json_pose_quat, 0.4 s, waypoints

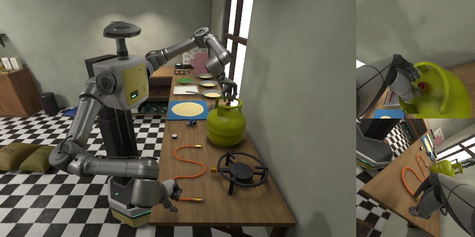R 596 -447 89, 38 13 -91, -32 95 0, 17, tips 15 27 134, 16 74 136, 7 47 80, -11 44 71. L 656 174 304, 0 0 -100, -72 -70 0, 25, tips 15 -29 134, 26 -71 136, 7 -70 135, -11 -45 66. Base. Camera 816 -849 732, -38 79 -49, 90 43 -3
{"right": {"position": [0.596, -0.447, 0.089], "rotation": [0.205, -0.160, 0.965, 0.035], "gripper": 0.017, "thumb": [0.015, 0.027, 0.134], "index": [0.016, 0.074, 0.136], "middle": [0.007, 0.047, 0.080], "ring": [-0.011, 0.044, 0.071]}, "left": {"position": [0.656, 0.174, 0.304], "rotation": [0.001, -0.921, 0.390, 0.001], "gripper": 0.025, "thumb": [0.015, -0.029, 0.134], "index": [0.026, -0.071, 0.136], "middle": [0.007, -0.070, 0.135], "ring": [-0.011, -0.045, 0.066]}, "base": [0.000, 0.000, 0.000]}

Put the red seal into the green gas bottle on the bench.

{"left": {"position": [0.661, 0.179, 0.304], "gripper": 0.024, "thumb": [0.015, -0.030, 0.134], "ring": [-0.011, -0.043, 0.072]}}
